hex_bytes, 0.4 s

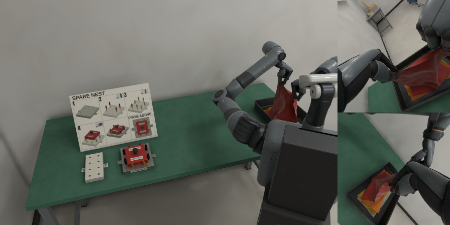R 609 747 1139, 6 100 3, -45 0 89, 0, tips 12 40 124, 24 49 124, 6 45 64, -14 43 57. L 584 742 1287, -7 100 -3, -97 -8 -24, 0, tips 15 -41 124, 24 -52 125, 6 -45 63, -14 -43 56. Base. Camera 1778, -3 58 82, 100 6 0

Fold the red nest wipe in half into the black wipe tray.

7627D785A80180283BFFF80080080080080080080080080080080080080176483C7D6809803FFF800800800800800800800800800800800800800800800
